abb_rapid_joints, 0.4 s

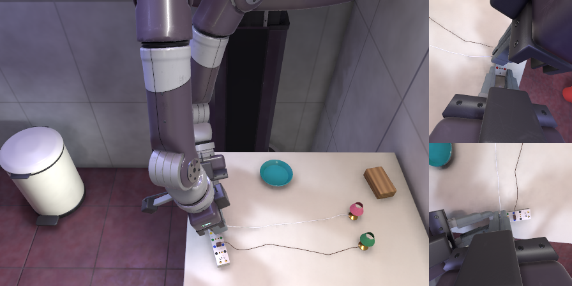R joints -4 74 22 52 30 38 -125, 522 -89 39, -7 30 -95, 97 26 1, 5. L joints -52 90 11 61 82 -45 -23, 490 -104 19, 74 19 -64, 25 -97 1, 24. Torso joints 850. Camera 879 -89 703, -65 -1 -76, -1 100 -1
T_ROB_R: MoveAbsJ [-4.1,73.8,22.5,52.4,29.5,38.1,-125.3], vmax, fine, tool0;
T_ROB_R: g_MoveTo 4.9;
T_ROB_L: MoveAbsJ [-51.9,89.8,11.4,60.6,82.2,-45.3,-23.0], vmax, fine, tool0;
T_ROB_L: g_MoveTo 23.7;
Set_torso [850.3];

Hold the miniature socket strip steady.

T_ROB_R: MoveAbsJ [-4.1,74.6,22.3,51.8,29.5,38.1,-125.3], vmax, fine, tool0;
T_ROB_R: g_MoveTo 0.0;
T_ROB_L: g_MoveTo 0.0;
